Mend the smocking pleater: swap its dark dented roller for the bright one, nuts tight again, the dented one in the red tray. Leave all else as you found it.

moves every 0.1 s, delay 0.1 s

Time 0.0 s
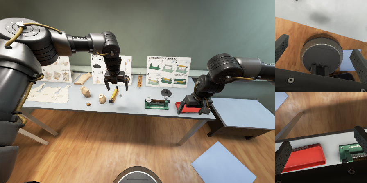C544 R571617326500600500400500503110e625538303 L464608367500600500600500497110e419524328

hold
B502500504
B508500516
B516500532
R498501503 L497502502 B523501547
R497501503 B529502559
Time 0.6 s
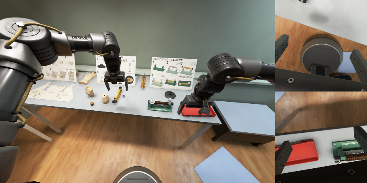C543 R571617326500600500400500503110e626538301 L464607367500600500600500497110e420524329

L497501501 B535502570
R498499501 B538502573
B536502572
B532502567
B528502560
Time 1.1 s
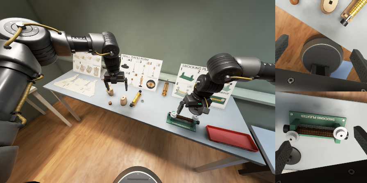C544 R571617326500600500400500503110e627538297 L464608367500600500600500497110e421524327

B523501548
R501499497 B517501534
L502499499 B509501518
R502500498
R502499497 L503498498
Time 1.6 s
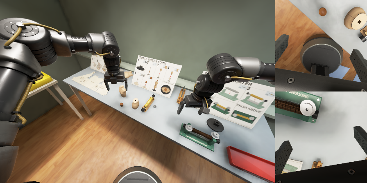C544 R571617326500600500400500503110e625538302 L464608367500600500600500497110e419524327

L502498498
hold
hold
R505500496500482500460e503486493 B500500500
R511499490500463500460e505472486
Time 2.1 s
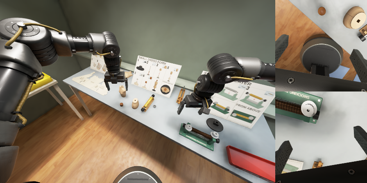C544 R571617326500600500400500500110e625538303 L464608367500600500600500497110e419524327

R514498487500455500460e505468483
R513498487500455500472e507479484
R512498489500457500500e510492486
R512499490500461500500e510499488
R508500494500476500500
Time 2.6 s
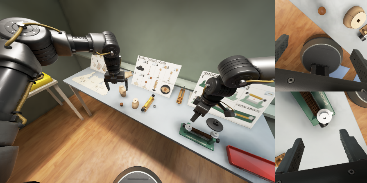C544 R579617319500600500435500424064e630527294 L464608367500600500600500497110e419524328

hold
hold
hold
hold
hold
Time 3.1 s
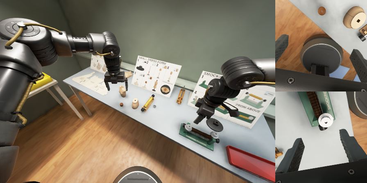C544 R579617319500600500441500420064e631527293 L464608367500600500600500497110e419524328

R499512499500505500478
R497525497500510500500
R495534496500513500500
R495537496500515500500
R496536497500514500500
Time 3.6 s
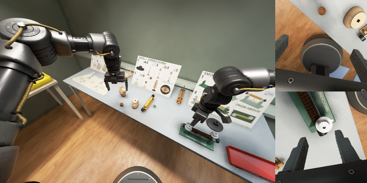C544 R578628317500600500429500429042e630533297 L464608367500600500600500497110e419524328

R497532498500512500500
R499525498500507500500e496515507
R500518499500503500500
R500510500
hold
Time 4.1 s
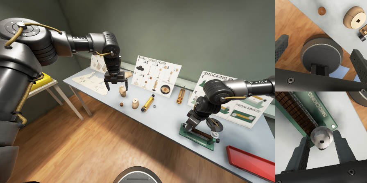C544 R577642317501600499420500441042e628543302 L464608367500600500600500497110e419524328

hold
R499499500501500500460
R499499500500500500460
R500500500500500500460
R500500500500500500465
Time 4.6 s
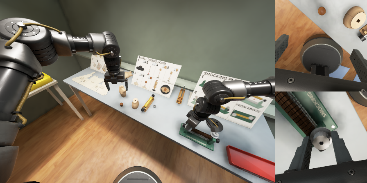C544 R577642317500600499420500441024e628544302 L464608367500600500600500497110e419524328

hold
hold
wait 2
R501500500500478500500
R501500500500457500500
R501500500500448500500e500497500
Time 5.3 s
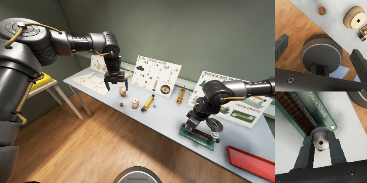C544 R577642317500600499427500432024e628544302 L464608367500600500600500497110e419524328

R500500500500447500500
R500500500500447500500
R500500500500447500500
R500500500500448500500e500498500
R500500500500448500500
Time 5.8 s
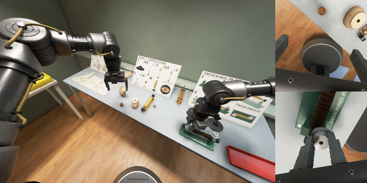C544 R577642317501600500515500401024e627544302 L464608367500600500600500497110e419524328

R500500500500447500500
R500500500500447500500e502498499
R500500500500447500500
R500500500500448500500
R501500500500448500500e501499499
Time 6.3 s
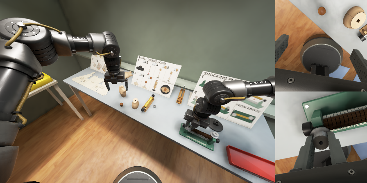C543 R577642317500600501590500456024e627543302 L464608367500600500600500497110e419524328

R501500500500447500500
R501500500500448500500
R501500500500447500500e501498499
R501500500500448500500
R501500500500448500500
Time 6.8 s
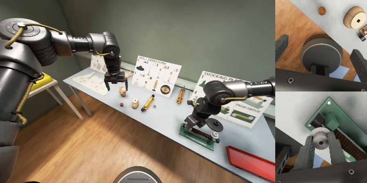C544 R577642317500600501587500549024e628543302 L464608367500600500600500497110e419524328

R501500500500448500500
R501500500500448500500e499498500
R501500500500448500500
R501500500500447500500
R501500500500447500500e498497501
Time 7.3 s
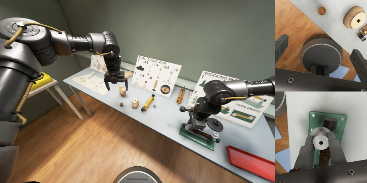C543 R577642317499600500510500599024e628542302 L464607367500600500600500497110e419524328

R501500500500448500500
R501500500500448500500
R501500500500451500500
R501500500500469500500
hold
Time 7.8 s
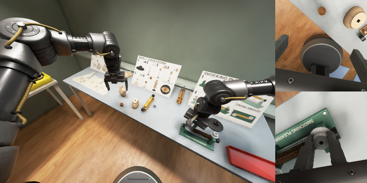C544 R577642317499600499425500566024e627542302 L464607367500600500600500497110e419524328

hold
R501500500500500500500
hold
R501500500500500500512
hold
hold
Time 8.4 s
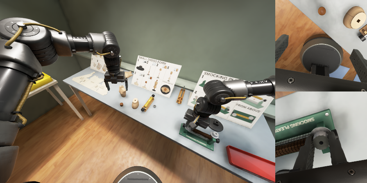C544 R577642317500600499418500558032e628542302 L464607367500600500600500497110e419524328

hold
R499500500500504500500
R499500500500522500500e498497501
R500500500500542500500
R500499500500552500500
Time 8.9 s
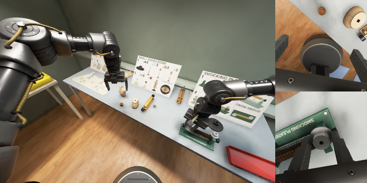C544 R577642317499600500440500580036e627541302 L464607367500600500600500497110e419524328

R500500500500553500500
R500500500500553500500e498500501
R500500500500553500500
R500499500500553500500
R500500500500553500500
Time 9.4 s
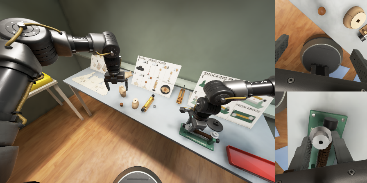C544 R577642317499600500533500594036e628543302 L464608367500600500600500497110e419524328

R500500500500553500500e498499501
R500500500500553500500
R500500500500553500500
R500500499500553500500
R500500499500553500500e498499501
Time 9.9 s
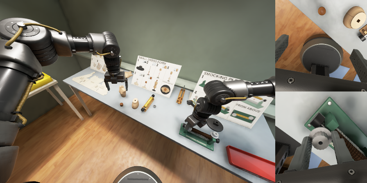C544 R577642317499600501594500534036e628543302 L464608367500600500600500497110e419524328

R500500500500553500500
R500499500500553500500
R500499500500553500500
R500500500499553500500e497499502
R500500500499553500500
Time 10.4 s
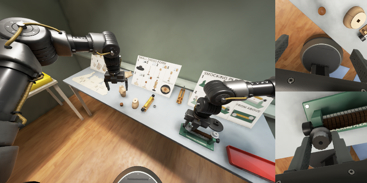C544 R577642317500600501580500440036e628543302 L464607367500600500600500497110e419524328

R500500500500553500500
R500500499500553500500
R500500500500553500500e498499501
R500500500500553500500
R500500500500553500500
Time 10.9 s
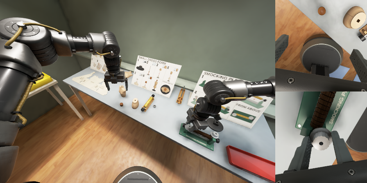C544 R577642317500600500495500400036e628543302 L464607367500600500600500497110e419524328

R500500499500553500500
R500500500500553500500e499499501
R500500500500553500500
R499499500500553500500
R499500500500550500500
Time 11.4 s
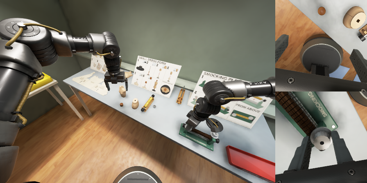C543 R577642317500600500414500449036e628544302 L464608367500600500600500497110e419524328

R500500500500531500500
hold
hold
R500500499500500500464
hold
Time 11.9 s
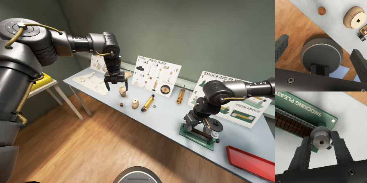C544 R577642317500600500401500484036e628545302 L464608367500600500600500497110e419524328

hold
hold
hold
hold
R501499500500496500500e499496500
R501499500500476500500e499496500
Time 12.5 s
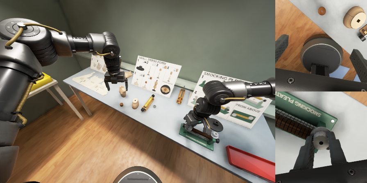C544 R577642317500600500401500483024e628544302 L464608367500600500600500497110e419524328

R501499500500455500500
R501499500500445500500
R501499500500443500500e497497501
R500499500500443500500
R500499500500443500500
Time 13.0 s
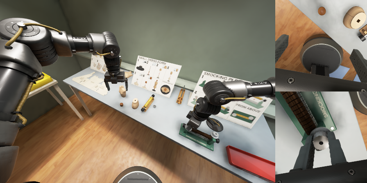C544 R577642317500600500438500421024e628544302 L464608367500600500600500497110e419524328

R500499500500443500500
R500499500500442499500e498497502
R500499500500443499500
R500499500500443500500
R500499500500444500500e499498500
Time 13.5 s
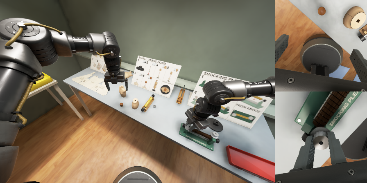C544 R577642317500600500538500407024e628544302 L464608367500600500600500497110e419524328

R500499500500443500500
R500499500500443500500
R501499500500443500500e501498499
R501499500500443500500
R501499500500444500500
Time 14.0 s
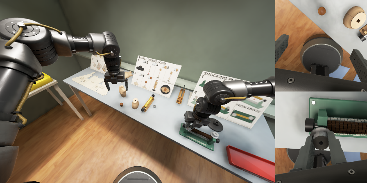C544 R577642317500600500600500497024e628543302 L464608367500600500600500497110e419524328

R501499500500443500500e499498500
R501499500500443500500
R501499500500443500500
R501499500500443500500e499498500
R501499500500442500500
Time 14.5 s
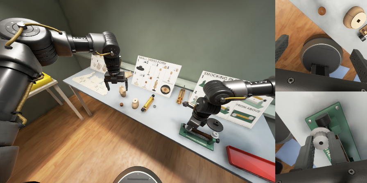C544 R577642317500600500562500578024e628543302 L464608367500600500600500497110e419524328

R501499500500443500500
R501499500500443500500e500497500
R501499500500443500500
R501499500500444500500
R501499500500448500500e501498499
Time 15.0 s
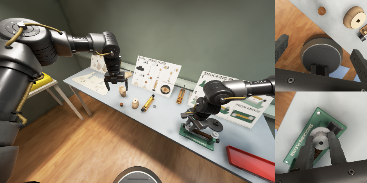C544 R577642317500600500462500593024e627542302 L464608367500600500600500497110e419524328

R501499500500466500500
hold
R501499500500498500500
hold
R501499500500500500512
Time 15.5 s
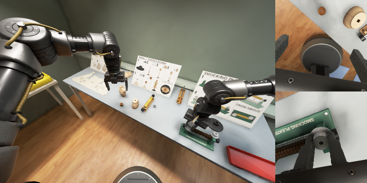C544 R577642317500600500422500562024e627542302 L464607367500600500600500497110e419524328

hold
hold
R500500500
R500500500500504500500
R499500500500522500500
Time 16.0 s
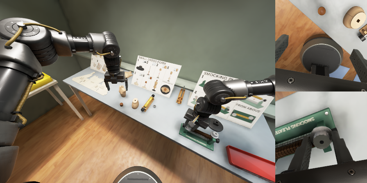C544 R577642317500600500423500564036e627542302 L464608367500600500600500497110e419524328

R499500500500542500500e501499500
R500500500500552500500
R500500500500553500500
R500500500500554500500e502500499
R500500500500553500500
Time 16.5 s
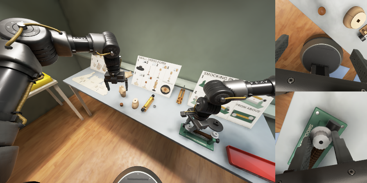C544 R577642317500600500500500600036e627542302 L464608367500600500600500497110e419524328

R500500500500553500500
R500500500500553500500e499500500
R500500500500553500500
R500499500500553500500
R500499499500553500500
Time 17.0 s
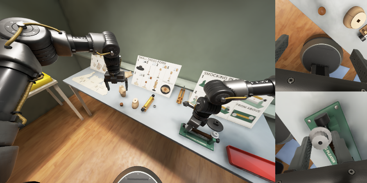C544 R577641317499600500578500563036e628542302 L464607367500600500600500497110e419524328

R500500499500553500500e498499501
R500500500500553500500
R500500500500554500500
R500500500500554500500
R500500500500553499500e499499502
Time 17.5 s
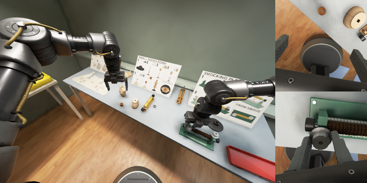C544 R577641317500600500595501470036e628543301 L464607367500600500600500497110e419524328

R500500500500553499500
R499500500500553500500
R499500500500553500500e499499501
R500500499500554500500
R500499500500553500500
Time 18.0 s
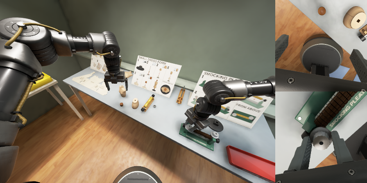C544 R577641317501600500519500402036e627543302 L464607367500600500600500497110e419524328

R500500500500553500500e501500500
R500500500500554500500
R500500500500553500500
R500500500500553500500e502500499
R500500500500554500500
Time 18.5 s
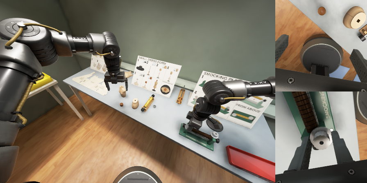C544 R577642317500600500436500423036e628544302 L464608367500600500600500497110e419524328

R500499499500553500500
R500499499500550500500e501499499
R500500500500532500500
hold
hold
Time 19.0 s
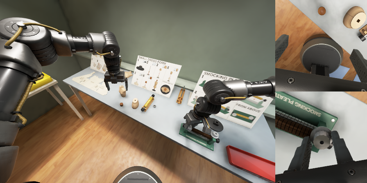C544 R577641317500600500401500489036e628543302 L464607367500600500600500497110e419524328

R500500500500500500464
hold
hold
hold
hold
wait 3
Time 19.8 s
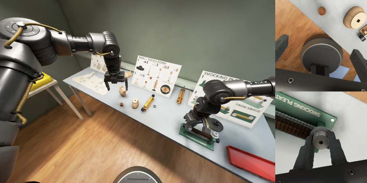C544 R577642317500600499401500490024e628544302 L464607367500600500600500497110e419524328

R501499500500496500500
R501499500500477500500
R501499500500456500500
R501499500500445500500e500497500
R501499500500442500500
